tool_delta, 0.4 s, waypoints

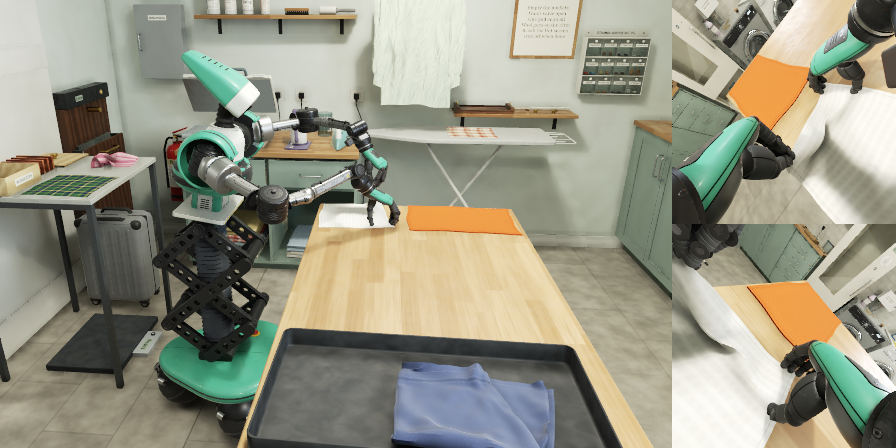R 161 717 1851, 2 100 -1, 97 -1 24, 56, tips 14 11 124, 21 82 125, 4 82 125, -12 83 122, -28 84 109. L 141 641 2031, -12 99 6, -89 -13 44, 0, tips 16 -46 124, 23 -50 126, 7 -47 126, -13 -47 122, -28 -49 109. Base. Camera 879, 0 37 93, 100 0 0

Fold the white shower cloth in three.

R500500503500500500478t500512500i500488500m500488500r500488500l500488500 L500499500500500500500t503470484i495520491m497509494r500500500l500500500 B500500500
